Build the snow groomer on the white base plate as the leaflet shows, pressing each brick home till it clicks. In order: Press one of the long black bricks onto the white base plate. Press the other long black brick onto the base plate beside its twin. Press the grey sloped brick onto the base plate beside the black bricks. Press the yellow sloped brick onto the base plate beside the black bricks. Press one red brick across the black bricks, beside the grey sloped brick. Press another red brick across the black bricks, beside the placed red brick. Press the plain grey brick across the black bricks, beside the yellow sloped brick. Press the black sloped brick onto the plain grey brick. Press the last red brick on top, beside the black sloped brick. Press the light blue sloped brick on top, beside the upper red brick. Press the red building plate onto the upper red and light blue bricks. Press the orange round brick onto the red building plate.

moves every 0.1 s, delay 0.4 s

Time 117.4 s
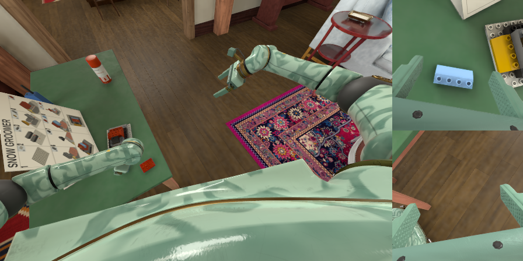C562 R523617373437576515523500597110e600562307 L410658292442581503505500600090e389584251

L500509501500499500500
L500517501
L499519501500499500500
L500517501
L500512500
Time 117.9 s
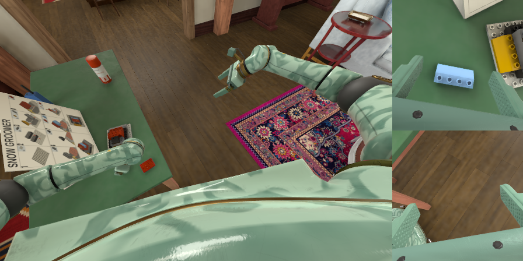C562 R523617373437576515523500597110e600562307 L410658292442581503504500600090e389585251

L501508499
L500504499
hold
hold
hold
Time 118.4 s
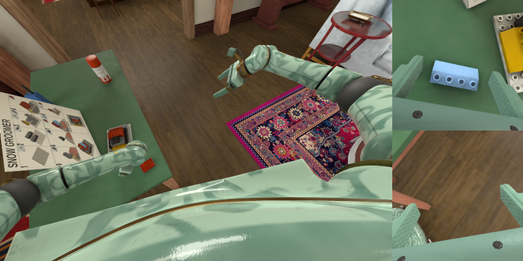C562 R523617373437576515523500597110e600562307 L409667292442581502503500600090e393588252

L501500500500500500460
L501500500500500500460
L500499500500500500460
L500499499500500500490
L500497500500500500490
